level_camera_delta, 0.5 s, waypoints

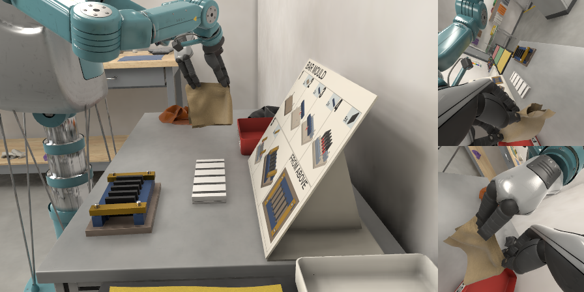R 7 194 1072, 34 94 0, -1 0 100, 0, tips 15 39 125, 22 50 126, 5 47 123. L -75 195 1072, 34 94 1, -1 -1 100, 0, tips 15 -38 125, 21 -51 125, 6 -50 125. Base. Camera 383, -1 34 94, 100 3 0

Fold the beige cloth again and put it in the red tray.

R572498477500500486501t504533484i496477489m500494496 L573498477500500486500t504466482i497520489m500512493 B500500500
